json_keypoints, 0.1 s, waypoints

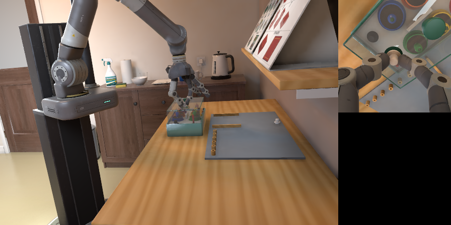R 405 336 150, 2 3 -100, 24 97 3, 11, tips 0 -19 176, 30 116 164, 0 15 178, -30 116 164. Base. Camera 1184 -564 422, -67 69 -26, 73 68 -9
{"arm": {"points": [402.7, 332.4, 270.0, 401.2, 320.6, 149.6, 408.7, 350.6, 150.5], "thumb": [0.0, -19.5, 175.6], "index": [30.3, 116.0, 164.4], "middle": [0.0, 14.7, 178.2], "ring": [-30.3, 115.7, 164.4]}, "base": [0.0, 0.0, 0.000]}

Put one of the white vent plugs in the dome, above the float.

{"arm": {"points": [404.1, 333.9, 269.5, 402.6, 325.9, 149.4, 407.5, 345.3, 149.7], "thumb": [0.0, -17.5, 174.9], "index": [30.3, 119.7, 161.2], "middle": [0.0, 10.8, 177.1], "ring": [-30.3, 116.1, 163.9]}, "base": [0.0, 0.0, 0.001]}
